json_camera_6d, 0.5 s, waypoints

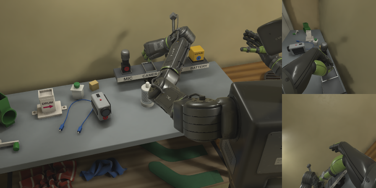R 408 -207 1305, -93 -34 16, 35 -65 67, 96, tips 15 -12 123, 21 106 124, 4 106 125, -13 107 122, -28 104 102. L 36 -184 1490, -17 20 96, 97 -16 21, 0, tips 15 -41 124, 21 -51 126, 4 -49 125, -12 -51 122, -28 -53 109. Base. Camera 926, 0 -79 -61
{"right": {"position": [0.408, -0.207, 1.305], "rotation": [0.122, -0.679, -0.724, 0.350, -0.653, 0.671], "gripper": 0.096, "thumb": [0.015, -0.012, 0.123], "index": [0.021, 0.106, 0.124], "middle": [0.004, 0.106, 0.125], "ring": [-0.013, 0.107, 0.122], "little": [-0.028, 0.104, 0.102]}, "left": {"position": [0.036, -0.184, 1.490], "rotation": [-0.198, -0.966, 0.167, 0.965, -0.162, 0.206], "gripper": 0.000, "thumb": [0.015, -0.041, 0.124], "index": [0.021, -0.051, 0.126], "middle": [0.004, -0.049, 0.125], "ring": [-0.012, -0.051, 0.122], "little": [-0.028, -0.053, 0.109]}, "base": [0.000, 0.000, 0.000]}

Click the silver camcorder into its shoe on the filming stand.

{"right": {"position": [0.407, -0.207, 1.305], "rotation": [0.122, -0.678, -0.725, 0.350, -0.654, 0.671], "gripper": 0.096, "thumb": [0.015, -0.012, 0.123], "index": [0.021, 0.106, 0.124], "middle": [0.004, 0.106, 0.125], "ring": [-0.013, 0.107, 0.122], "little": [-0.028, 0.104, 0.102]}, "left": {"position": [-0.022, -0.136, 1.432], "rotation": [-0.235, -0.959, 0.158, 0.950, -0.192, 0.246], "gripper": 0.091, "thumb": [0.015, 0.008, 0.124], "index": [0.021, -0.101, 0.125], "middle": [0.004, -0.096, 0.127], "ring": [-0.013, -0.099, 0.123], "little": [-0.029, -0.100, 0.105]}, "base": [0.000, 0.000, 0.000]}
